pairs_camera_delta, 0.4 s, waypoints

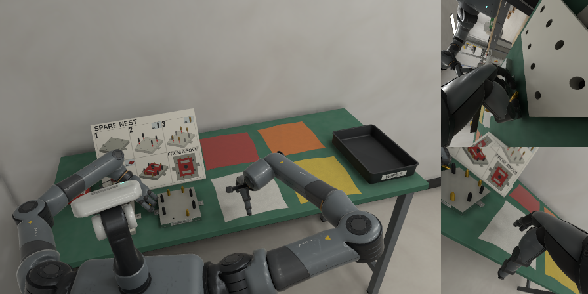R 86 186 1217, 6 82 57, -19 -56 81, 96, tips 17 -13 122, 29 106 123, 6 107 125, -18 107 121. L -269 229 1361, 49 56 67, -60 -34 72, 11, tips 17 -27 108, 26 -66 109, 6 -44 75, -13 -40 67. Base. Camera 1778, -6 -82 -58

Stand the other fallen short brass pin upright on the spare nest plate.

R: position x=+0 y=+0 z=+0 | L: position x=-1 y=+2 z=+2 rotation rx=+0.0 ry=-0.1 rz=+0.0 grip=-7 thumb thumb_x=+0 thumb_y=-5 thumb_z=+0 index index_x=-1 index_y=+5 index_z=+0 middle middle_x=+0 middle_y=+0 middle_z=+0 ring ring_x=+0 ring_y=+0 ring_z=+0 | base forward=+0 left=+0 turn_left=+0.0
